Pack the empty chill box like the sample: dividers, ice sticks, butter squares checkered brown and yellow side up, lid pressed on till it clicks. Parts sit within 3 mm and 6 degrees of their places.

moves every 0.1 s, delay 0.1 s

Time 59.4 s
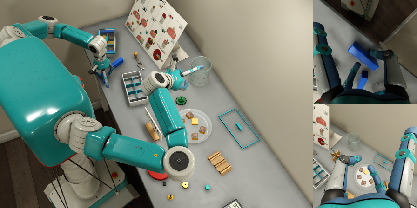C556 R525737440556557560542543420023t500482623i596500609m500518623r406500610e514714339 L429811508500600500405500470026t500519624i596500608m500480623r404500608e364758539

Lt500496498i499500501m500506498r501500501
Lt500493496i495500504m500511495r505500504
Lt500489494m500515492
L500493499i495500504r505500504
L499484499i495500504r505500504
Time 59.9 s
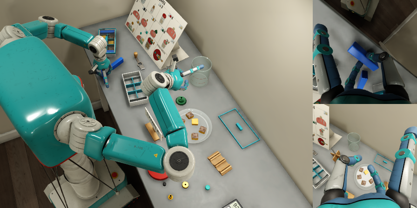C556 R525737440556557560542543420023t500482623i596500609m500518623r406500610e514714339 L429811508500600500405500470015t500513622i592500612m500485622r408500612e364758540

L502477497500496500500t500491495i495500504r505500504
L508474492500489500500i494500504r506500504
L512475488500483500500i494500504r506500504
L515477485500482500500i494500504r506500504e525488499
L517481483500482500500t500491496i494500503r506500503e528480501
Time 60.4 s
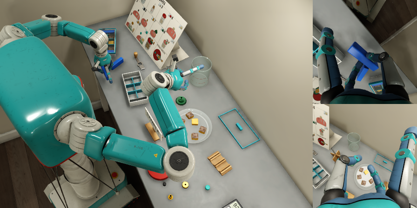C556 R525737440556557560542543420023t500482623i596500609m500518623r406500610e514714339 L433799504500600500412500452015t500513622i585500617m500485622r415500617e369756540

L519483482500482500500i494500503r506500503e529483498
L519486481499482501500e529486495
L520488480499482500500i495500502r505500502e528490492
L521490480500482500500
L521492480500482500500e527493487
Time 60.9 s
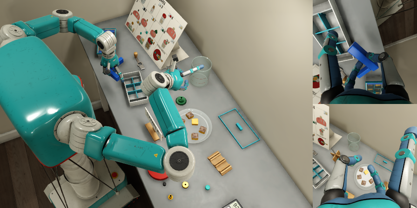C556 R525737440556557560542543420023t500482623i596500609m500518623r406500610e514714339 L444792494500600500433500425015t500514623i577500621m500485622r423500621e385747538

L521493480500482500500e526490488
L521495480500482500500
L521497479500482500500
L521498479500482500500
L521500479500482500500
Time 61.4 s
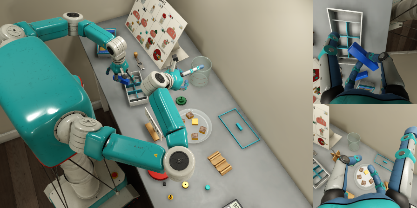C556 R525737440556557560542543420023t500482623i596500609m500518623r406500610e514714339 L456790484500600500463500407015t500514623i576500621m500485622r424500621e400745530

L521502479500482500500
L521504479500482500500
L521505480500482499500
L520508481500482499500
L519511481500483500500
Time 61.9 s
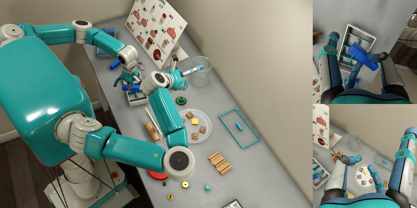C556 R525737440556557560542543420023t500482623i596500609m500518623r406500610e514714339 L468793473500600500497500400015t500514623i576500621m500485622r424500621e411746517

L516512484500483500500
L511510488500482500500e505509482
L506507493500486500500
L502503497500493500500
L500499500
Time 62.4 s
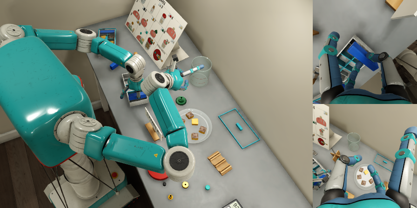C556 R525736440556557560542543420023t500482623i596500609m500518623r406500610e514714339 L475799467500600500526500403015t500514623i576500621m500485622r424500621e416749506

hold
hold
L500501503499500499500
L502504505
L501505504
L500505501500499500500
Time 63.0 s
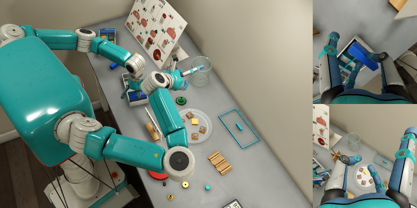C556 R525737440556557560542543420023t500482623i596500609m500518623r406500610e514714339 L476800468501600499526499404015t500514623i576500621m500485622r424500621e415750507

L499505500
L499507499
L500508499
L500508499
L499507500
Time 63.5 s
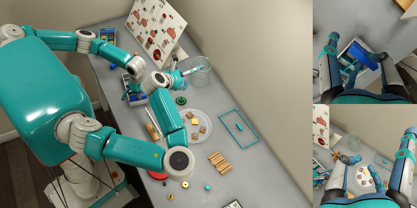C556 R525737440556557560542543420023t500482623i596500609m500518623r406500610e514714339 L476804468501600499527499404015t500514623i576500621m500485622r424500621e414751506

L499505500
L499502500
L499500499
hold
hold
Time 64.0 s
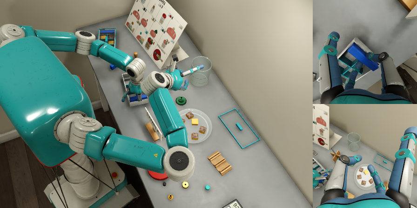C556 R525737440556557560542543420023t500482623i596500609m500518623r406500610e514714339 L476807468501600499527499404015t500514623i576500621m500485622r424500621e414752506

Lt500495498m500507497
Lt500501500m500501500
Lt500501500m500498500
Lt500503500m500497500
Lt500503499m500496499
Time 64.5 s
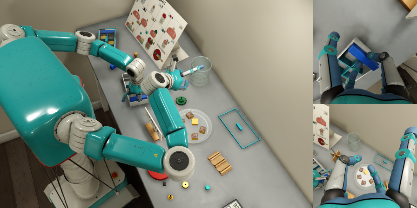C556 R525737440556557560542543420023t500482623i596500609m500518623r406500610e514714339 L476807468501600499527499404019t500516623i576500621m500483623r424500621e414752506

Lt500506500i506500497m500495500r494500497
Li513500493r487500493
Lt500504500
Lt500502500i514500491r486500491
Li510500493r490500493
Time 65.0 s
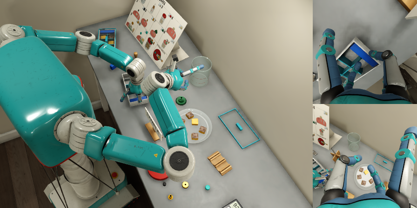C556 R525737440556557560542543420023t500482623i596500609m500518623r406500610e514714339 L476807468501600499527499404030t500521623i585500616m500479623r415500616e414752506

L500494500
L500486500i504500497m500499500r496500497
L496476507500498500500
L489469520500494500500
L482470533500491500500
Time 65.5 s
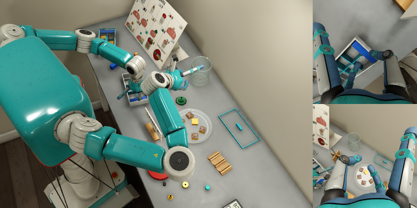C556 R525737440556557560542543420023t500482623i596500609m500518623r406500610e514714339 L475801469501600500528499404031t500522623i596500609m500478623r404500609e414750508

L477478542500490500500
L475487545500490501500e473494537
L475492546500490501500e470493536
L475495546500490500500
L474498547500490500500
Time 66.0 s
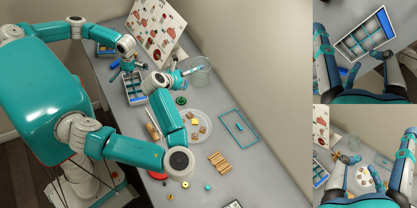C556 R525737440556557560542543420023t500482623i596500609m500518623r406500610e514714339 L464791491501600499545499411032t500522623i596500609m500477623r404500609e401746527

L475501547501490501500
L475505546501490501500
L476509545500490500500
L476514544500490500500
L480518536500490500500
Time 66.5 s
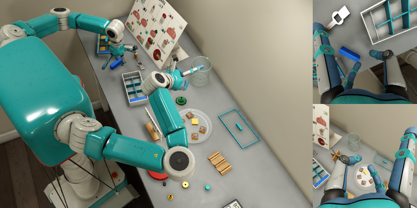C556 R525737440556557560542543420023t500482623i596500609m500518623r406500610e514714339 L450793517500600500562500421032t500522623i596500609m500477623r404500609e381746540

L488520523500490500500
L494516511501492500500
hold
L499500500
hold
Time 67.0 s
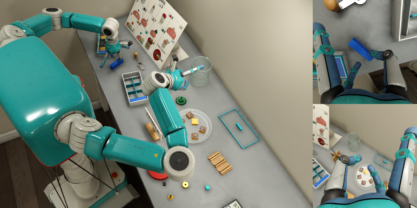C556 R525737440556557560542543420023t500482623i596500609m500518623r406500610e514714339 L443802529501600500573500431032t500522623i596500609m500477623r404500609e373748543

hold
L500506504500499500500t500503500m500497500
L500514507499498500500
L500516505
L500514501
L499511499e500509495
